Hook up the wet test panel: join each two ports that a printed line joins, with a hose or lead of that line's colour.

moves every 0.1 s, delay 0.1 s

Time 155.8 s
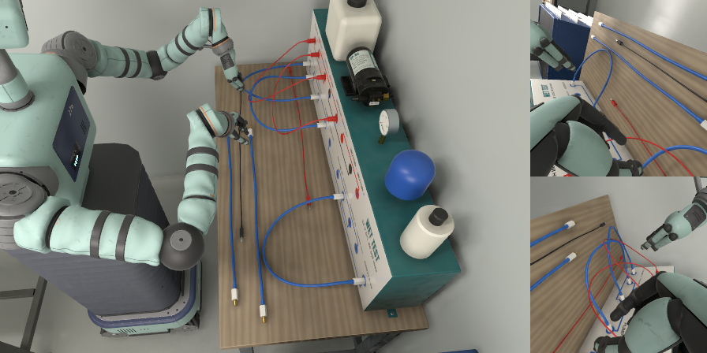C556 R488697410553585497507500600012t513522605i513557606m506536563e458668314 L483697469543586528477481595011t513478605i513443605m505464562e408701492

R504512460500518499500 L501512495500483497500e495520481
R504512460500518499500 L501512496499483497500
R504512460499518499500 L502512496499483496500
R504512460499517499500 L502512496500483496500
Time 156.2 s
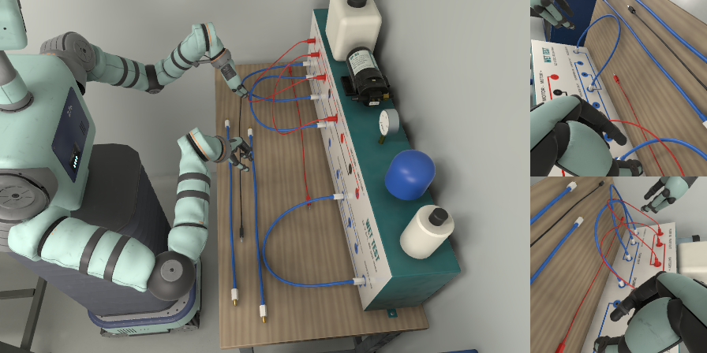C556 R490703391551584482534499594012t513522605i513557606m506536563e454672303 L484703467539584538452484586011t513477605i513444605m505464562e405709484

R504512460500517499500 L501511496500483496500
R504511459500518499500 L501511495499483496500
R504511459499518499500 L502511495499483496500e495513480
R504512460499518499500 L502512496500483496500
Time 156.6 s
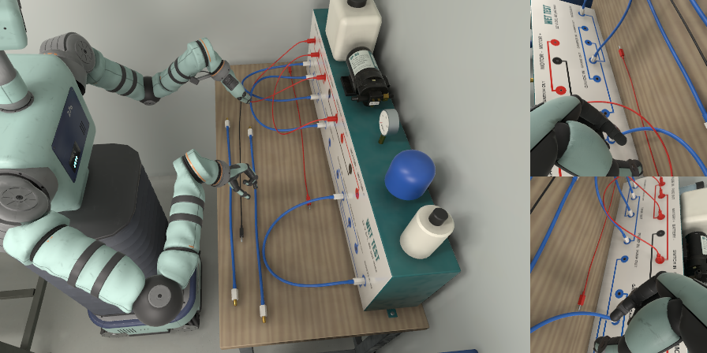C556 R492709373546583469558498581012t513522605i513557606m506536563e448676293 L485709466532583546430488570011t513477605i513444605m505464562e402715477

R505512460500518499500 L501512496500483497500
R505512460500517499500 L501512497499483497500
R504512461499517499500 L502512497499483496500
R504512460499518499500 L502511496500483496500
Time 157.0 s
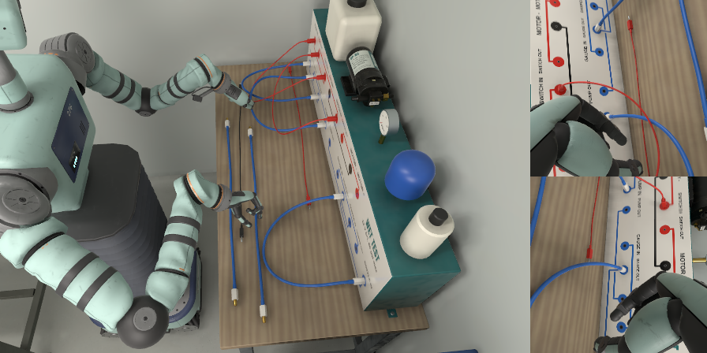C556 R494715354537583458578498563012t513522605i513557606m506536563e442678285 L486715464523582553413493549011t513477605i513444605m505464562e400719469

R505511460499518499500 L502511497500483496500
R505512460499517499500 L502512497499483496500
R504514461500518499500e489502489 L502512497499483496500
R504517464500518499500 L501513497499484497500
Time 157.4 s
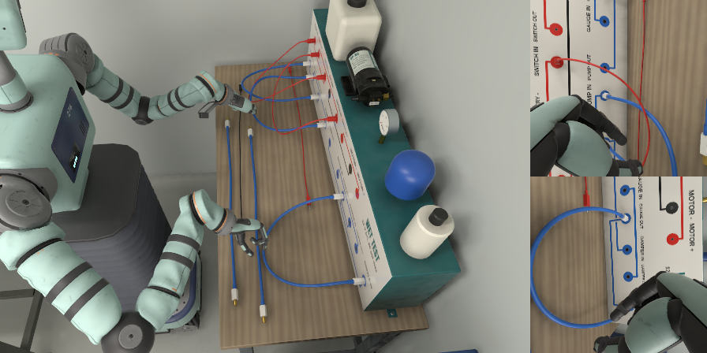C556 R496720338527582450590497543012t513522605i513557606m506536563e437680280 L487720463514581556404498528011t513477605i513444605m505464562e400721464

R504521468499516499500 L501520498500485497500e499501497
R503525472499514499500 L502528499500486497500e498501504
R503529475500513499500 L502532499499487497500e497502498
R503529478500512499500 L501531499499488497500e498503493
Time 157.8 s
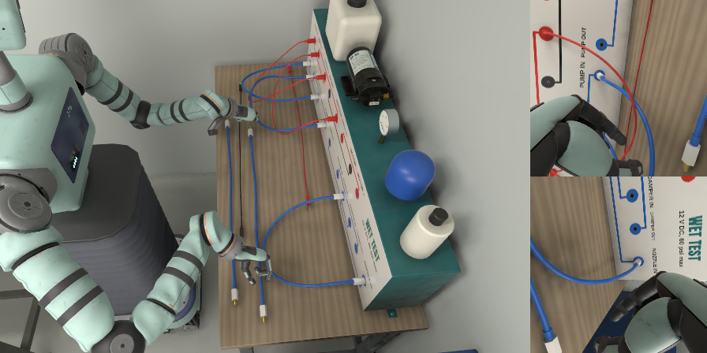C556 R498732321513582444599496516012t513522605i513557606m506536563e432685278 L488732462503581558400503502011t513477605i513444605m505464562e399722460

R501517487500508499500 L500518499500493498500
R500504497
R499499501
L499499501
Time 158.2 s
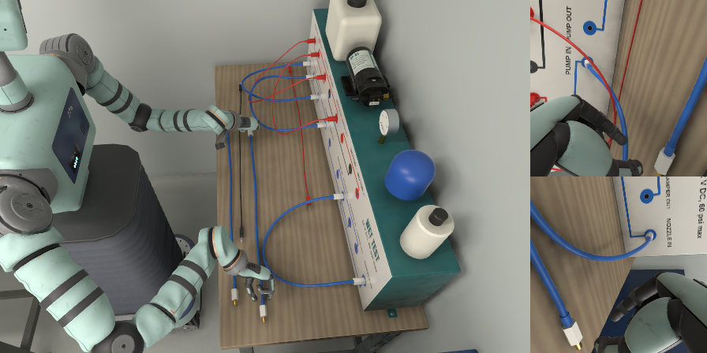C556 R499739317508582443600495507012t513522605i513557606m506536563e432687279 L488739462500581558400505493011t513477605i513444605m505464562e398723459

hold
R499498500
L500499501
R499498501 L500499502
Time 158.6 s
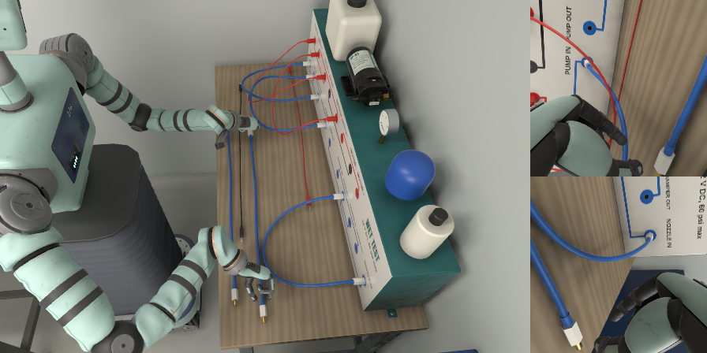C556 R498739317508582443600495507012t513522605i513557606m506536563e431687279 L488739462500581558400505493011t513477605i513444605m505464562e398722459

hold
L499499501
hold
hold
R499512503 L499511500499499500500
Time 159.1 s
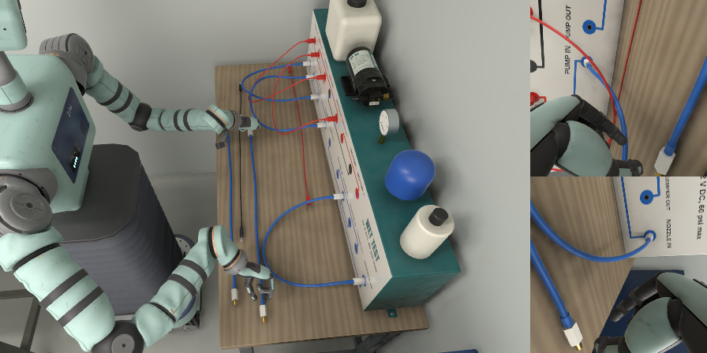C556 R498739317508582443600495507012t513522605i513557606m506536563e432687279 L489739462500581558400505493011t513477605i513444605m505464562e398722460

R498524505499500500500 L498523500
R498524504 L498523501
R498519503 L499519501
R498514502e501503505 L499514500
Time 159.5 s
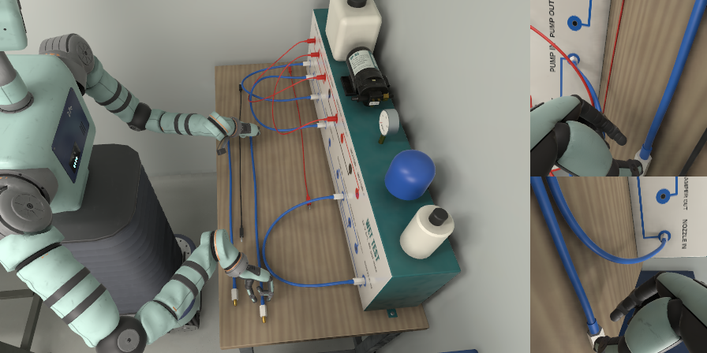C556 R498749318508581442600495507012t513522605i513557606m506536563e431692283 L489749462499582557400505492011t513477605i513444605m505464562e396723460

R499510501 L498511500
R499505501 L498506500
hold
hold
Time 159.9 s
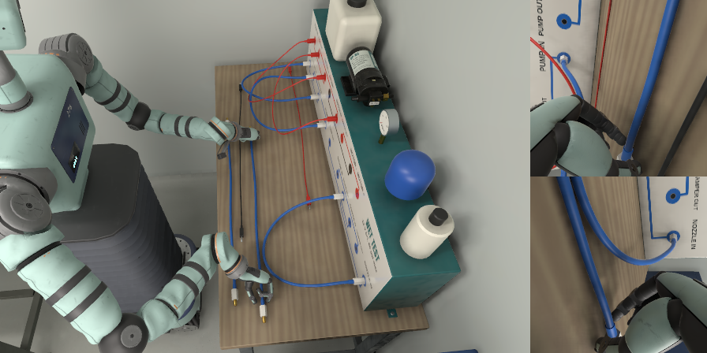C556 R498752319508581443600495507011t512523605i513557606m506536563e431692284 L488752462499582557400505492010t512477604i513444605m505464562e396723461

Rt501500500i500499500
Lt501501500
R497499500
R495499500
Lt501501500
Rt502498500
